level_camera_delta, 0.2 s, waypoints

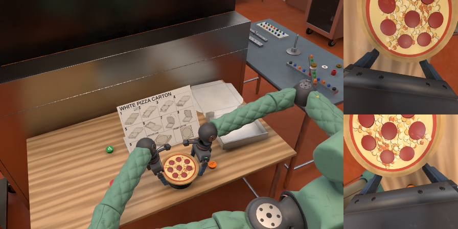R 53 1129 921, -26 96 -7, -27 0 96, 110. L -114 1128 874, 26 96 7, 28 -1 -96, 110. Base. Camera 2023, -4 65 76, 100 6 0

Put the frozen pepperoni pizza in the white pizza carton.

R505499505499500501499 L509499507500500500500 B500500500
